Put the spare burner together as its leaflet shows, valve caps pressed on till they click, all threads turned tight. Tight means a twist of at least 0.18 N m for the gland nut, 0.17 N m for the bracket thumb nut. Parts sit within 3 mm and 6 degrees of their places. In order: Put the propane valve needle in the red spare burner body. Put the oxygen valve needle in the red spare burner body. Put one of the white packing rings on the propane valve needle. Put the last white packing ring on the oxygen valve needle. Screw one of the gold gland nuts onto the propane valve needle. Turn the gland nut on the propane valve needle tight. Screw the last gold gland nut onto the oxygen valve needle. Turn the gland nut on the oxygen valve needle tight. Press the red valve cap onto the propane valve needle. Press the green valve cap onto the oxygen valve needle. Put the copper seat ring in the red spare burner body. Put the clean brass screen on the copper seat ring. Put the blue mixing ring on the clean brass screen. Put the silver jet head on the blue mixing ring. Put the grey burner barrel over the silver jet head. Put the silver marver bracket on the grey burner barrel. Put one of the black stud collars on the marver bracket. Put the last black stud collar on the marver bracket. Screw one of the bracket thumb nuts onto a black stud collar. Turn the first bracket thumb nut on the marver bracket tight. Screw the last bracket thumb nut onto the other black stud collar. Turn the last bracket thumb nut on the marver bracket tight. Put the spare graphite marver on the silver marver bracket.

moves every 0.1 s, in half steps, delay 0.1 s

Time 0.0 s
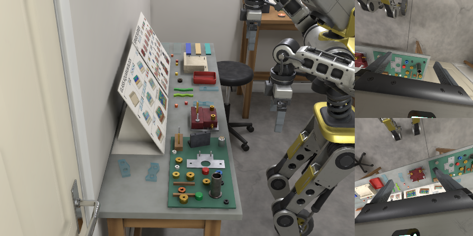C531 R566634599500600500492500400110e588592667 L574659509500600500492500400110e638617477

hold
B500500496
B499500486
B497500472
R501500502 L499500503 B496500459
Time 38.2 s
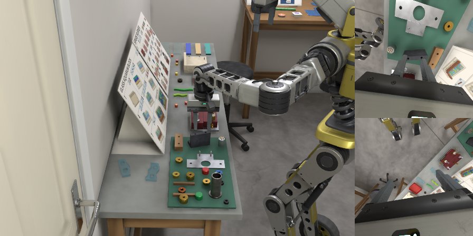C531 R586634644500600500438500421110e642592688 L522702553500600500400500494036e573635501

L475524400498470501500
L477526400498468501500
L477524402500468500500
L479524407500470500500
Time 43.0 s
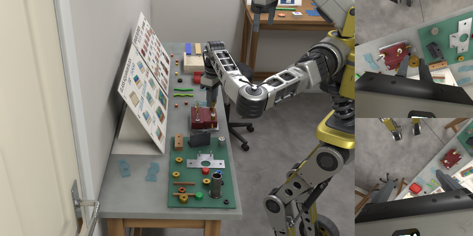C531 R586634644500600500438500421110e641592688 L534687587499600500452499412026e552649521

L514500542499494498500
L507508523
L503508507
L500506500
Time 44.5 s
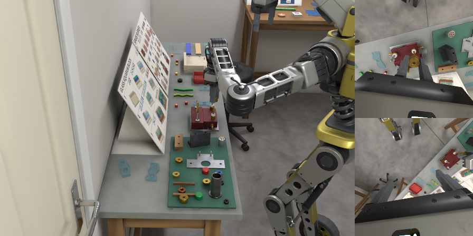C531 R586634644500600500438500421110e642592688 L537693595500600499455500410026e550653526

L499532498
L500522500
L500514500
L500508500
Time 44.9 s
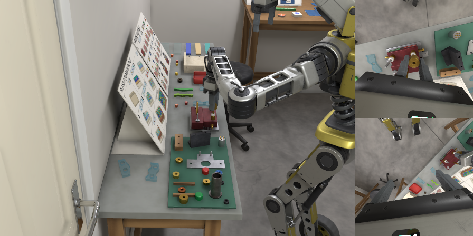C531 R586634644500600500438500421110e642592688 L536700595500600500455500411026e551654525

hold
hold
hold
L501508502
L501518504
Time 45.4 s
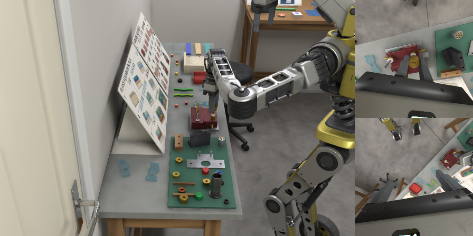C531 R586634644500600500438500421110e642592688 L536700595500600500455500411026e551654525

L501528504
L501532502
L500526500
L500516500501506502500
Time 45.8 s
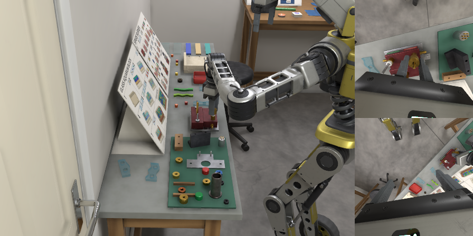C531 R586634644500600500438500421110e642592688 L537707596500600500455500411026e551656525

L500508500501542502500
L500502500502582499500
L500502500500600500500
L500502500500604500500
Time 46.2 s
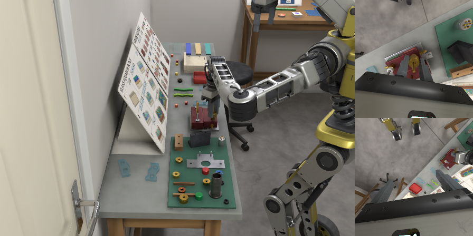C531 R586634644500600500438500421110e642592688 L537708595500600500424500435026e551656525

L500502500500604500500
L500502500500604500500
L500502500500604500500
L500502500500604500500
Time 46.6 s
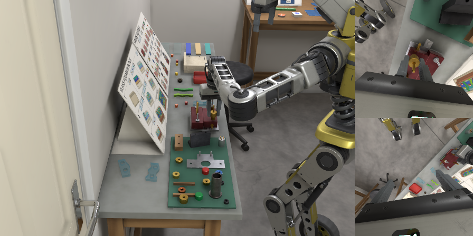C531 R586634644500600500438500421110e642592688 L537708596500600500400500505026e551655525

L500502500500606500500e498492501
L498502501500606500500
L498502501500604500500
L498502501500604500500
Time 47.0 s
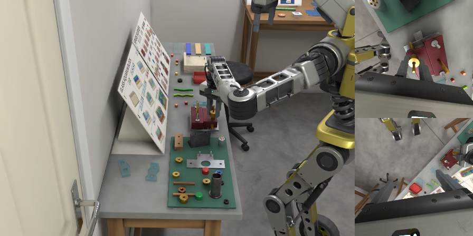C531 R586634644500600500438500421110e642592688 L537708595500600500432500574026e551654525

L498502501500604500500
L498502501500604500500
L498502501500604500500
L498502501500604500500
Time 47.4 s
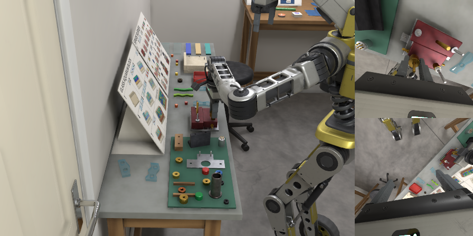C531 R586634644500600500438500421110e642592688 L537708595500600500503500600026e551654525

L498502501500604500500
L499502503500604500500
L499502503500604500500e497492503
L499502503500598500500
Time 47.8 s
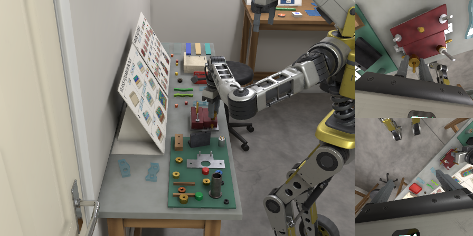C531 R586634644500600500438500421110e641592688 L537708595500600500571500570026e551654525

L499502503500562500500
L499502503500524500500
hold
hold
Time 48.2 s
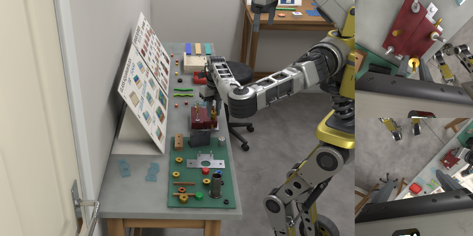C531 R586634644500600500438500421110e641592688 L537708595500600500592500539026e551653525

L499502503500498500510
L499502503500498500508
hold
L500500500500500500500
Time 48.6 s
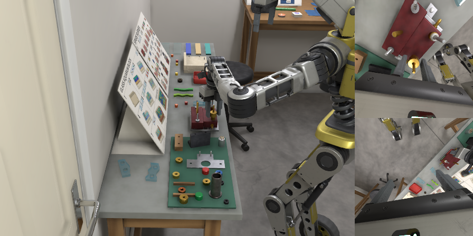C531 R586634644500600500438500421110e642592688 L537708596500600500592500539034e551653525

L500500500500492500500
L500500500500456500500
L500500500500416500500
L499500498500396500500
